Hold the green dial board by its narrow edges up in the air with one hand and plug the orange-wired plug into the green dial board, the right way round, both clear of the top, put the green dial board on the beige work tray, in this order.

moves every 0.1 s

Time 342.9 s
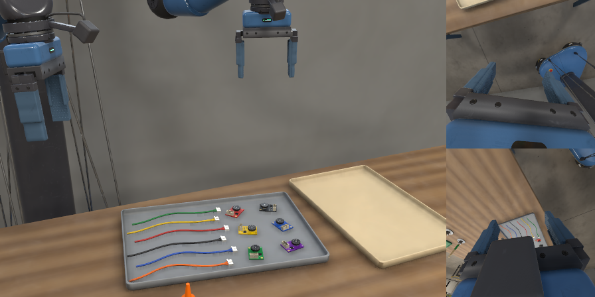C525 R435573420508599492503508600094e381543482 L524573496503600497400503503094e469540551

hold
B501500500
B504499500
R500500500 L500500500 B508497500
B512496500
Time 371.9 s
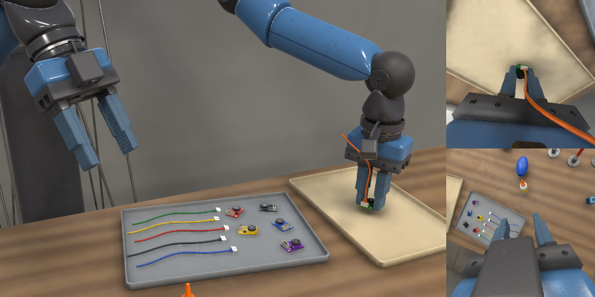C525 R467567382544582464434503425050e385553449 L566613431500600501423499563021e510526480

L500507500
L499504500
hold
hold
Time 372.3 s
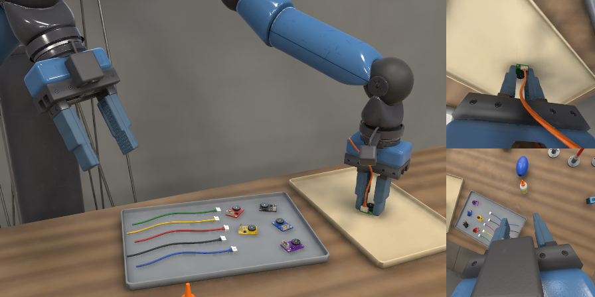C525 R467567382544582464434503425050e385553449 L566615431501600501423500563021e511525480

hold
hold
hold
hold
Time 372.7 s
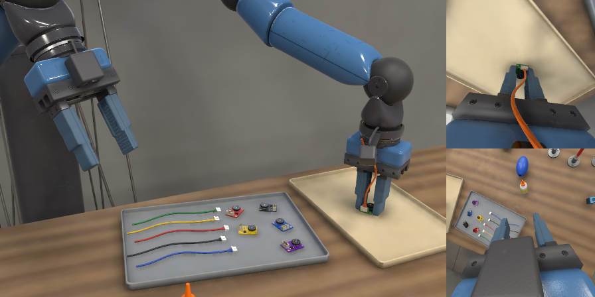C525 R467567382544582464434503425050e385553449 L566615431501600501423500563021e511525480

hold
hold
L499501500500500500513
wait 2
L500501500
hold
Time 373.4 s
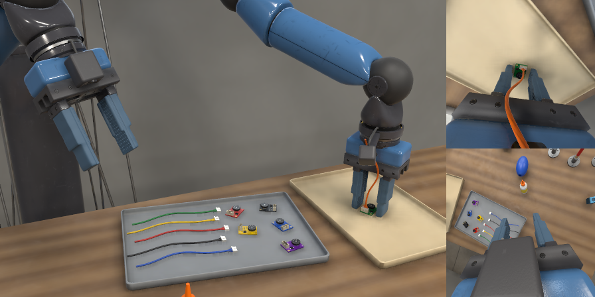C525 R467567382544582464434503425050e385553449 L566615431501600501423500563034e511526480

hold
L500500500
L500498501
L502493502
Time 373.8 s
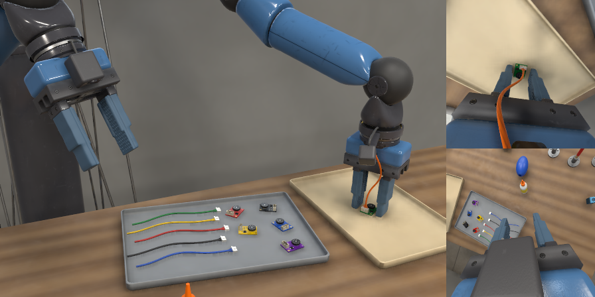C525 R467567382544582464434503425050e385553449 L566615431501600501423500563034e510526480

L506485506
L510478510499500499500
L516476513497500496500
L521476514494500491500
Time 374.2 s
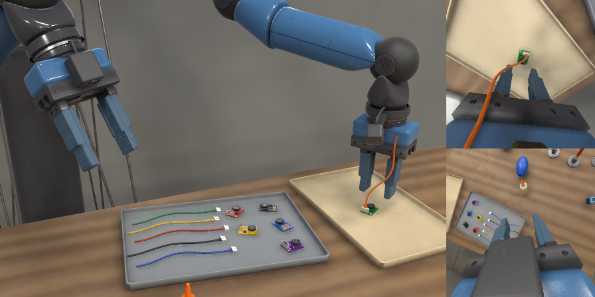C525 R467567382544582464434503425050e385553449 L570606435504600499423504563034e508531485

L524475514490500486500
L525471514488500482516
L521465516488500479500
L515463518489499480500
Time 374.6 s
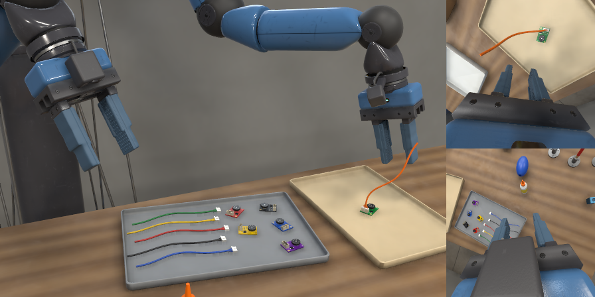C525 R467567382544582464434503425050e385553449 L580596440524596485426528561034e499541497

L509469516491499485500
L505478511495500490500
L503490505498500495500
hold
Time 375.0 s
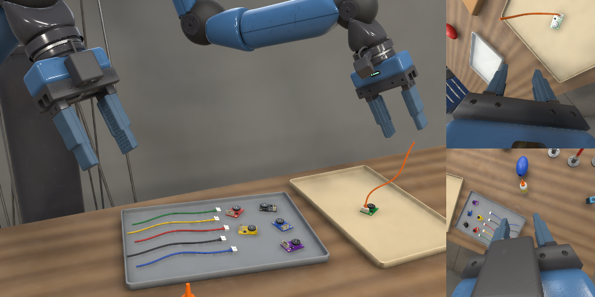C525 R466567382545582464434503425050e385553449 L583584446543587475434549557050e492546504

L501500499
hold
hold
hold
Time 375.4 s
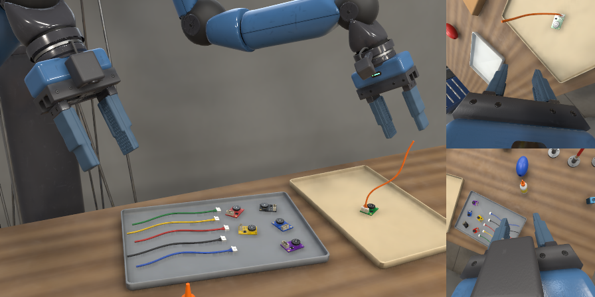C525 R467567382544582464434503425050e385553449 L583584446543587475434549556050e492546504

hold
hold
hold
hold
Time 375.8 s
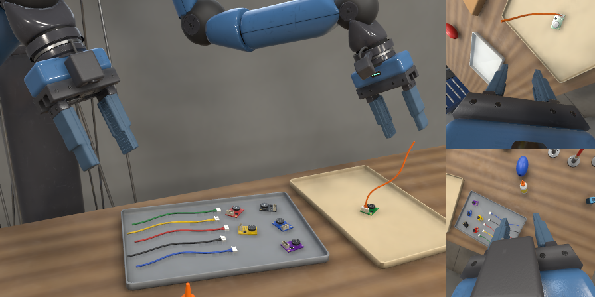C525 R467567382544582464434503425050e385553449 L583584446543587475434549556050e492546504

hold
hold
hold
hold
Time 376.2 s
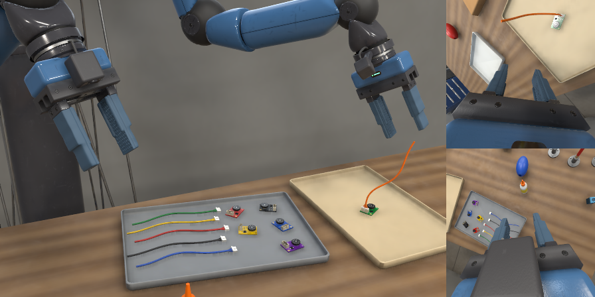C525 R467567382544582464434503425050e385553449 L583584446543587475434549556050e492546504

done
